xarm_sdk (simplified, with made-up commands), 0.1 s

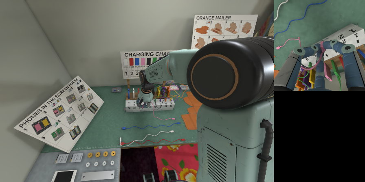R 443 104 151, 1 2 -100, 90 43 2, 2, tips 0 -2 145, 15 9 144, -5 6 147. Base. Camera 53 200 695, 70 -8 -71, -12 -99 0
arm.set_servo_cartesian([443.4, 104.2, 151.0, 179.1, -1.1, 115.3])
arm.set_gripper_position(12)
arm.move_thumb(0.0, -2.1, 144.9)
arm.move_index(14.7, 8.8, 143.5)
arm.move_middle(-5.2, 5.7, 146.5)
base.move(0.0, 0.0, 0.0)

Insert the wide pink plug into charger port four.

arm.set_servo_cartesian([496.4, 83.2, 160.4, 181.7, 1.4, 118.1])
arm.set_gripper_position(154)
arm.move_thumb(0.0, 20.2, 128.5)
arm.move_index(-11.0, -6.1, 124.7)
arm.move_middle(25.6, -15.3, 116.6)
base.move(0.1, 0.2, 0.0)
